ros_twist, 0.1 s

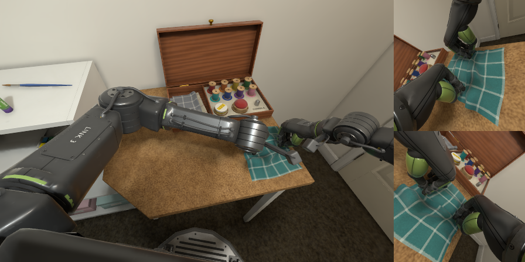R 473 -238 14, 1 1 -100, 82 57 2, 0, tips 17 46 120, 23 51 124, 5 43 123, -12 47 122, -28 49 109. L 427 -133 14, 0 0 -100, -90 44 -1, 0, tips 11 -48 119, 21 -44 124, 4 -54 125, -13 -46 122, -28 -49 109. Base. Head 9 52. Camera 96 9 513, 61 9 -78, 15 -99 0

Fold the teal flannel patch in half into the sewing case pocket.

right_twist: {linear: {x: -0.003, y: 0.002, z: 0.045}, angular: {x: 0.00, y: 0.00, z: 0.00}}
right_gripper: {position: 0.000}
right_thumb: {thumb_x: 0.000, thumb_y: 0.000, thumb_z: 0.000}
right_index: {index_x: 0.000, index_y: 0.000, index_z: 0.000}
right_middle: {middle_x: 0.000, middle_y: 0.000, middle_z: 0.000}
right_ring: {ring_x: 0.000, ring_y: 0.000, ring_z: 0.000}
right_little: {little_x: 0.000, little_y: 0.000, little_z: 0.000}
left_twist: {linear: {x: 0.000, y: 0.001, z: 0.043}, angular: {x: 0.00, y: 0.00, z: 0.00}}
left_gripper: {position: 0.000}
left_thumb: {thumb_x: 0.000, thumb_y: 0.000, thumb_z: 0.000}
left_index: {index_x: 0.000, index_y: 0.000, index_z: 0.000}
left_middle: {middle_x: 0.000, middle_y: 0.000, middle_z: 0.000}
left_ring: {ring_x: 0.000, ring_y: 0.000, ring_z: 0.000}
left_little: {little_x: 0.000, little_y: 0.000, little_z: 0.000}
cmd_vel: {linear: {x: 0.000, y: 0.000}, angular: {z: 0.00}}
head: {pan: 0.00, tilt: 0.00}
